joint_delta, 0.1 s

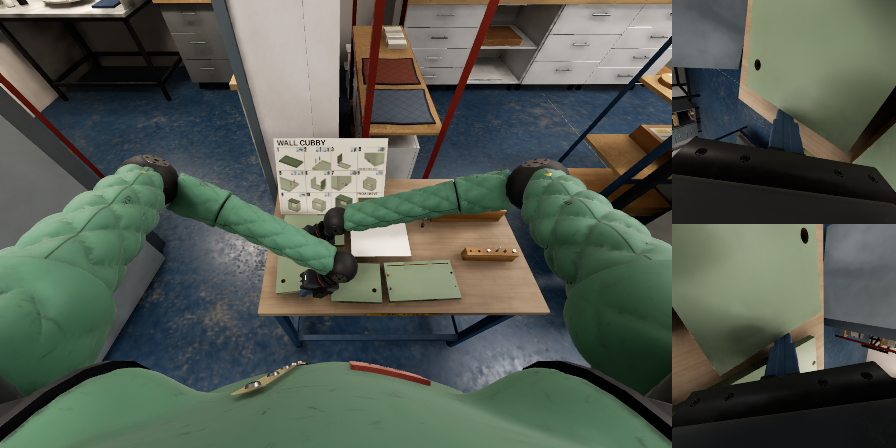R joints 66 26 -111 100 70 -29 -107, 596 118 42, -3 59 -80, -7 80 59, 0. L joints 67 22 -122 113 64 -99 109, 437 105 41, -6 59 -81, 6 -80 -59, 0. Torso joints 890. Base. Head 0 54. Camera 139 -1 858, 57 0 -82, 0 -100 0

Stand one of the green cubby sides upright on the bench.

R532475486517474413569500 L510542515543463553490500 B500500500
